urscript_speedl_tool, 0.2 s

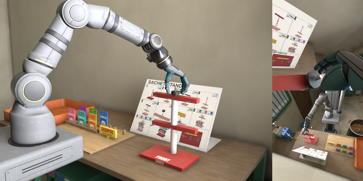R 160 204 1044, -1 100 0, 99 1 14, 44, tips 12 11 104, 18 67 105, 4 67 105. Base. Camera 481, 0 19 98, 100 -1 0

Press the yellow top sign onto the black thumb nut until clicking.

speedl(in_tool([0.001, -0.002, -0.027, 0.00, 0.00, 0.00]), a=5)
rq_move(116)
set_thumb([0.000, 0.000, 0.000])
set_index([0.000, 0.000, 0.000])
set_middle([0.000, 0.000, 0.000])
set_base([0.000, 0.000, 0.00])
